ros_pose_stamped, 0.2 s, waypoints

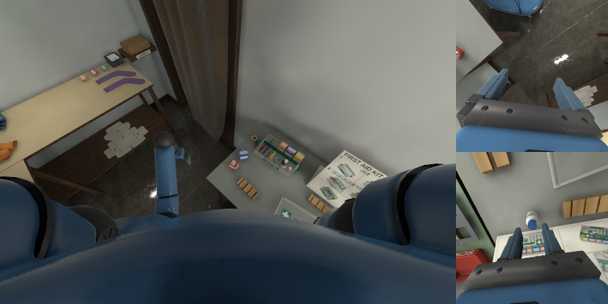R 99 -662 110, 0 0 -100, 71 71 0, 40. L 435 246 196, 4 1 -100, 0 100 1, 94. Base. Camera 94 -2 938, 47 -1 -88, -3 -100 0
right_pose: {position: {x: 0.0988, y: -0.6622, z: 0.1103}, orientation: {x: 0.383, y: 0.924, z: 0.002, w: 0.001}}
right_gripper: {position: 0.0399}
left_pose: {position: {x: 0.4349, y: 0.2464, z: 0.1958}, orientation: {x: 0.000, y: 1.000, z: 0.004, w: 0.019}}
left_gripper: {position: 0.0940}
base: {forward: 0.0000, left: 0.0000, turn_left: 0.000}

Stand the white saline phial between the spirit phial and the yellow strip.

right_pose: {position: {x: 0.0989, y: -0.6622, z: 0.0970}, orientation: {x: 0.383, y: 0.924, z: 0.002, w: 0.001}}
left_pose: {position: {x: 0.4351, y: 0.2465, z: 0.1957}, orientation: {x: 0.000, y: 1.000, z: 0.004, w: 0.019}}
base: {forward: -0.0001, left: 0.0000, turn_left: 0.000}
